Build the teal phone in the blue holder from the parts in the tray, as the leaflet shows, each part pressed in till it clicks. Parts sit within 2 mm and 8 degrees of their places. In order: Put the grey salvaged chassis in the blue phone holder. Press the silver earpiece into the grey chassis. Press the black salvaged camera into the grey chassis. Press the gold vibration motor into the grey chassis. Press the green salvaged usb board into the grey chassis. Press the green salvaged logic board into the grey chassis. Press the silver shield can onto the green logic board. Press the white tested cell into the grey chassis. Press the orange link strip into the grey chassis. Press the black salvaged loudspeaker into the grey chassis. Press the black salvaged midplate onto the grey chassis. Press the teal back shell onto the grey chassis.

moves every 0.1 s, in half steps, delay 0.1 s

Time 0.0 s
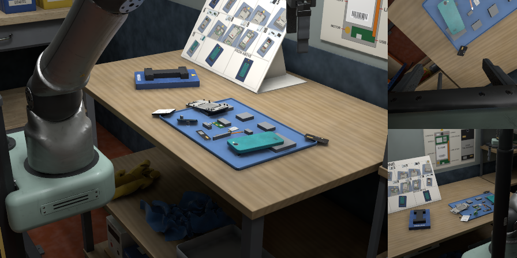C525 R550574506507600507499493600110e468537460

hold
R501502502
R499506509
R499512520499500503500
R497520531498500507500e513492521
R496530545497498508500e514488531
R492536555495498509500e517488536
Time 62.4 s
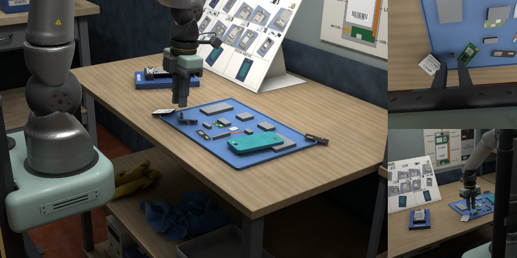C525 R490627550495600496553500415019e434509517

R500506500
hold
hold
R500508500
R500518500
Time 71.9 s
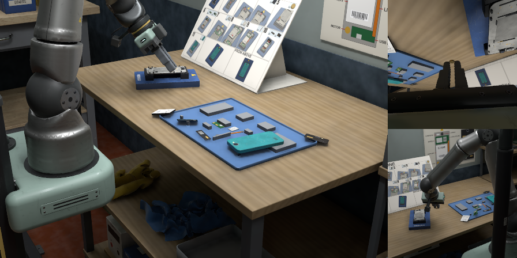C525 R484619600560580494510501600007e438512535

R447500590500474496500
R448498585500478496500
R457502571500482496500
R468510556499488496500
R482522531499492498500
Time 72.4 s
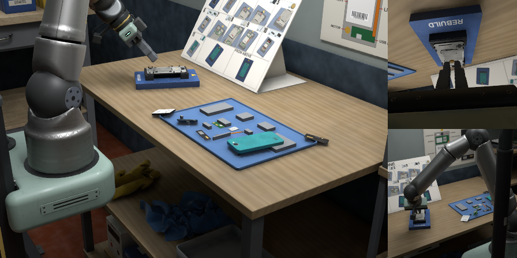C525 R470619622563577506489501599007e440517547

R495530510
R499518498
R499506498
hold
hold
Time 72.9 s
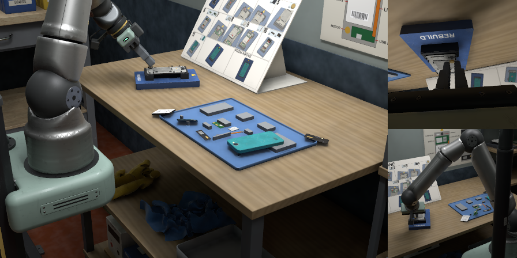C525 R469623625564577508487501599007e441519553

R500504500
R500506500499500498500
R501506502
R501504502
R502504499
R500502500500500500507
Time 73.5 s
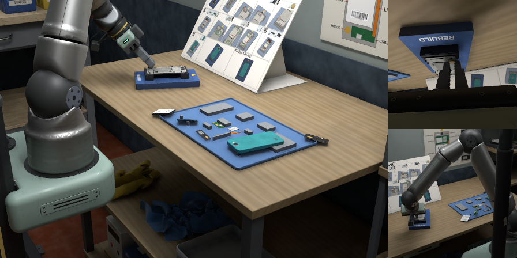C525 R469625625564576507487502599007e442520554

R500502500
R500500500
R500494500
R500488500
R500490500
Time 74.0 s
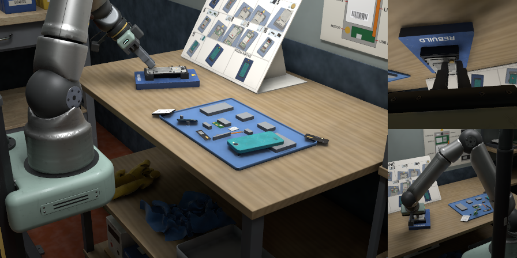C525 R469625625564576507487502599014e442520554

hold
hold
R500500500500500500496
hold
R500500500500500500497
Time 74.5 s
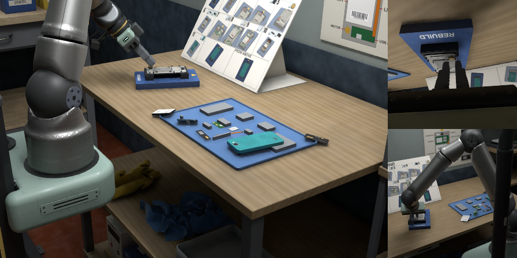C525 R469623625564576507487502599010e441520553

hold
R500500500500500500497
hold
R500502500
R500506500
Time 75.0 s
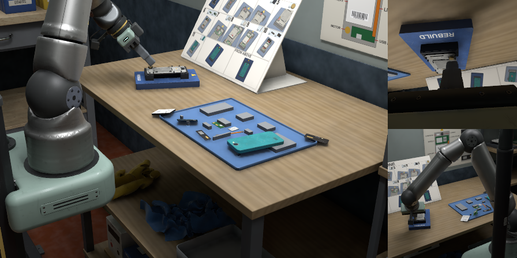C525 R469623625564576507487502599000e441520553

R500508500
R500506500
R500506500
hold
hold
R500506500
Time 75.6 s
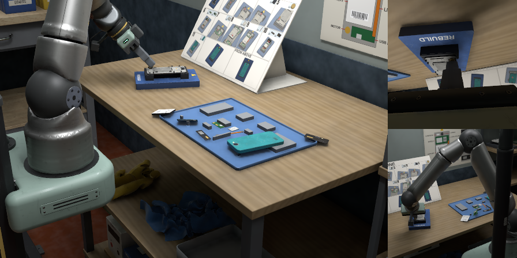C525 R469624625565576507487502599000e442520554

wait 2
R501484497503502501500
R505464491506506504540
R519466462514518509540
R534482433525534514540
R543488414533548519517
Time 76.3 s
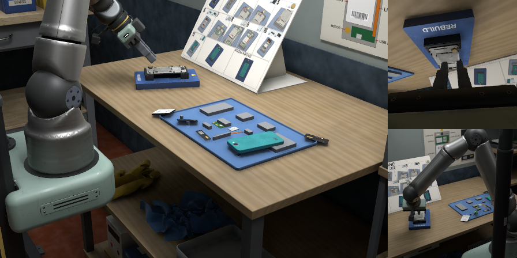C525 R471619621562578508493496600031e440517547

R546492409537558524500
R546494411538564526500
R543496418536564525500
R538498423533566524500
R537500425530568522500
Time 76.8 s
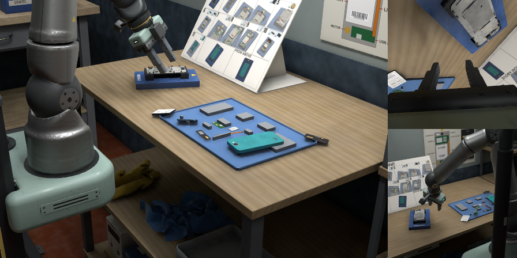C525 R483617598548587506549468581048e433510526

R536500428528570523500
R537502430526570522500
R537502430521570522500
R537502430520572522500
R538504427517572521500
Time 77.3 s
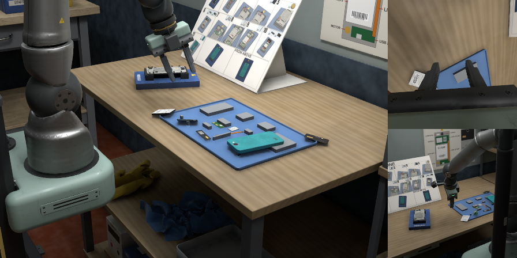C525 R493617577531595503593469521048e429509518

R537504425514572520500
R538506423513574521500
R541510419510574520500
R544518416505572519500
R542526417503568518500
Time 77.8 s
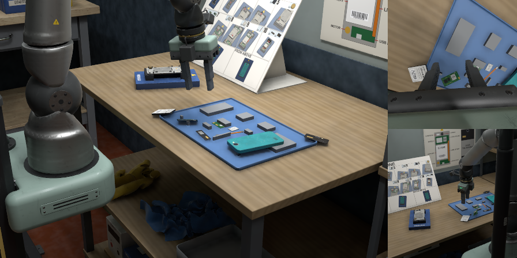C525 R504619556513599502586489450048e433509517

R535540430501556514500
R526546451500542511500
R512544476498526507500
R503538492499512503500
R499522498500504500500
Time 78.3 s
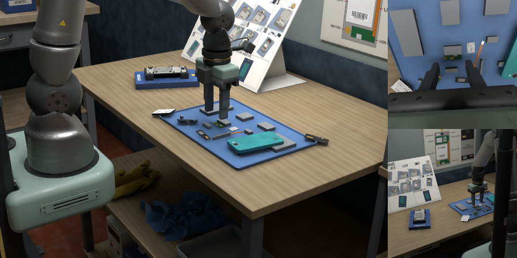C525 R512629540500600500554500416048e447511520

hold
hold
hold
R501508502
R501516502
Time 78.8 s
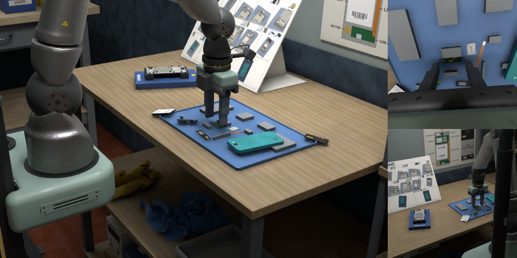C525 R512632540500600500553500415048e448512520

R500516500
R500512500
R500508500
R500506500
hold
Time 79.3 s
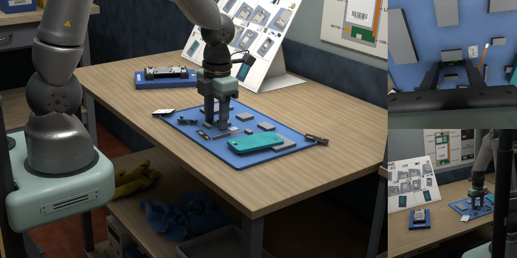C525 R512636540500600500553500415048e451513521

hold
R500502500500500500495
hold
R500502500500500500495
hold
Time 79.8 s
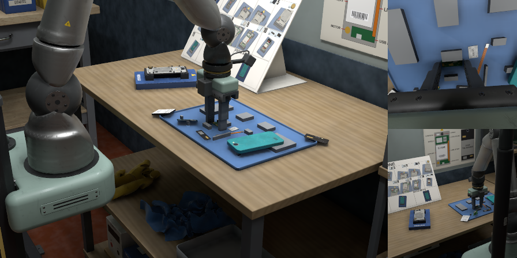C525 R512636540500600500553500415038e451513521

R500502500500500500495
hold
R500502500500500500495
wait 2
R500480500500498500500
R497458503500494500500
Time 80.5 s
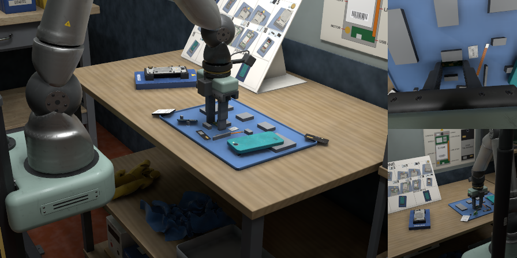C525 R512636540500600500553500415037e451513521

R488442520500478500500
R478438541498460501500
R465448563498442501500
R458464579501430502500
R457480582501426502500
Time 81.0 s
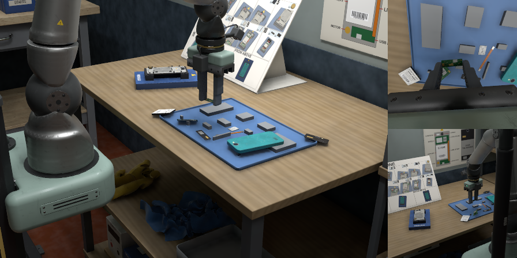C525 R507622549500600499575499434037e440510519

R457492577501424502500
R460498574501424502500
R463500570500424500500
R463500569502424499500
R463500569503426501500
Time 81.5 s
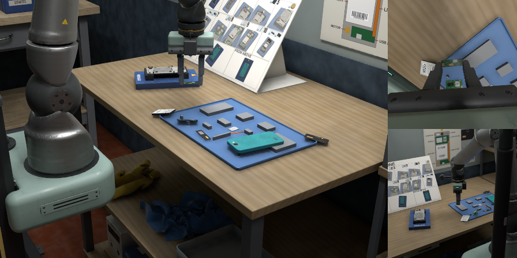C525 R496619570500600499600500502037e438510522

R463500569501424502500
R464500568500424500500
R463500569502424499500
R463500570503426501500
R461502571501426502500
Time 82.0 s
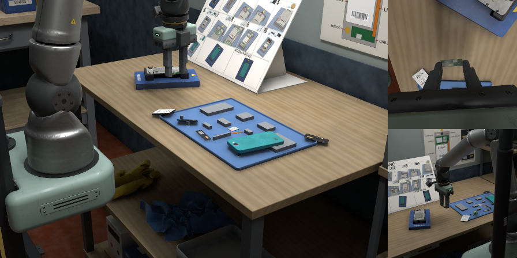C525 R486619589500600500572500569037e441511527

R459500576500424500500
R455500582500426500500
R455504582501432502500
R460508574503444501500
R468514560502458499500e528520534
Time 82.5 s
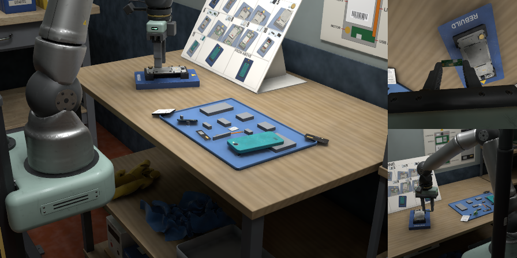C525 R474619611499600499510501599037e448515538

R481524533502472499500e525516525
R497532510501486502500
R499520498
hold
R500500500
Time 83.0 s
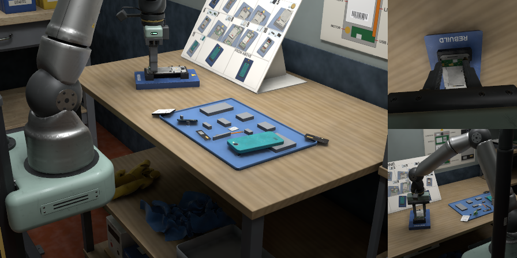C525 R469625619499600499486500599037e454519544

hold
hold
R500502500501500497500
R500504500
hold
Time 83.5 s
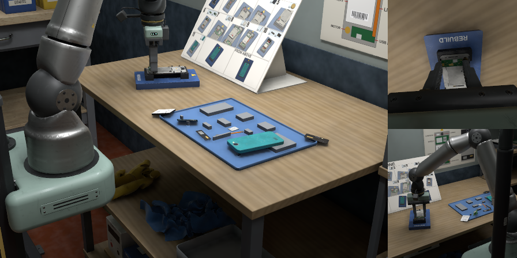C525 R469625619499600500487500599037e453519544

R499502498
hold
R500502500500500500510
R500502500500500500506
hold
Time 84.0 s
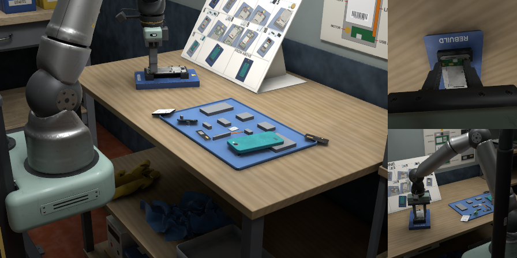C525 R469626619500600500487500599047e453519544

R500498500
R500496500500500500495
R493496498
R488498498500500500495
R491500499
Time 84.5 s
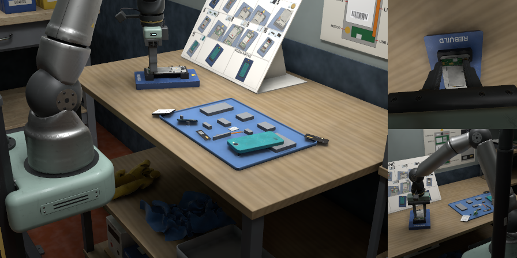C525 R469625619500600500487500599038e453519543

R498500501500500500495
hold
R500500500500500500495
hold
R500500500500500500495
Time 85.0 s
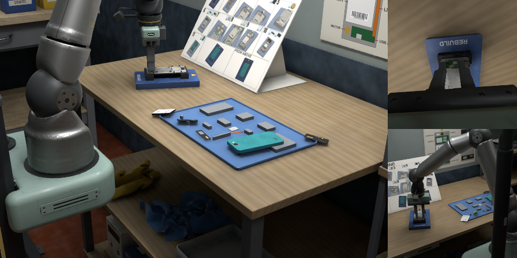C525 R468625619500600500487500599023e452518543

hold
R500500500500500500496
hold
hold
R500504500
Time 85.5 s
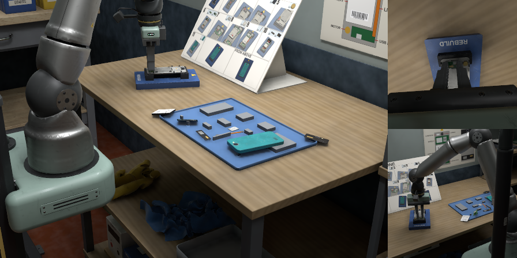C525 R468625619500600500487500599014e452518543

R500510500
R500512500
R500512500
R500514500
R500518500
hold
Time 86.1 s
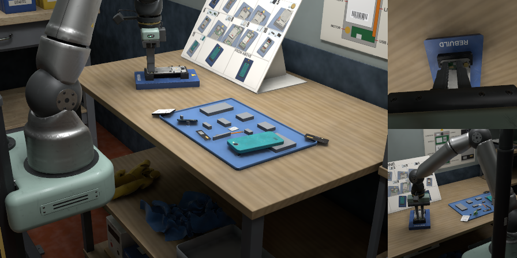C525 R468626618500600500487500599014e453519544

hold
R502496499498502501500
R503476492498508501540
R513462463500522500540
R526464430500538500540
R537478408497554499516
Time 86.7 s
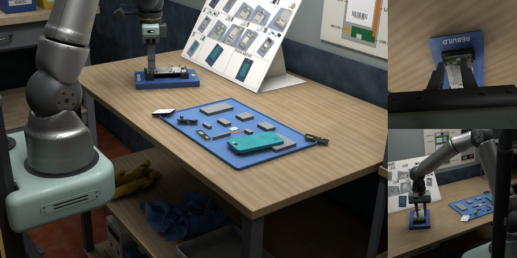C525 R469622615500600500495500600044e450516540

R539490397496566500500
R538496395497574499500
R539498397497578499500
R536500402496578500500
R537500404495580498500
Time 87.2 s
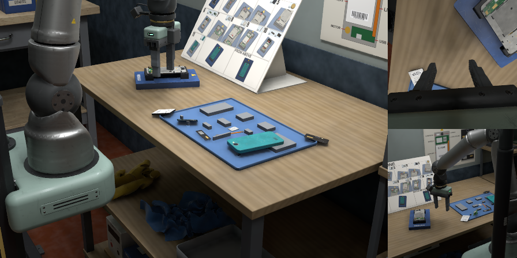C525 R479619587500600498556502583060e438510525

R538500401494580496500
R539502397497578497500
R537508397497572497500
R536516402495566498500
R531530421497550497500
